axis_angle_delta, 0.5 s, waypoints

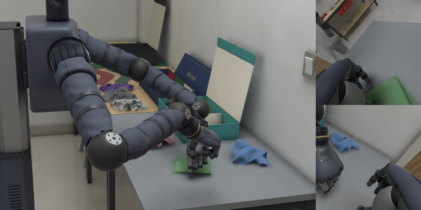R 473 -240 927, 6 26 -96, 99 9 8, 29, tips 15 16 125, 15 77 126, 6 43 74, -10 40 66, -21 39 59. L 482 -107 816, 0 0 -100, 37 93 0, 22, tips 15 -20 124, 15 -72 125, 6 -43 74, -10 -40 66, -22 -39 59. Base. Camera -38 -1567 1556, 25 92 -31, 97 -25 2

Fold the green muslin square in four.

right position: 0.0 0.0 0.0; gripper: 2.8; thumb: 0.0 0.0 0.0; index: 0.0 -0.1 0.0; middle: 0.0 0.0 0.0; little: -0.1 0.0 0.0
left position: 0.3 0.6 -0.2; rotation: -0.64 0.74 -0.23 0.2; gripper: 1.4; thumb: 0.0 -0.5 0.0; index: 0.0 0.5 0.0; middle: 0.0 0.0 0.1; ring: 0.0 0.0 0.0; little: 0.0 0.0 -0.1
base: 0.0 0.0 0.0
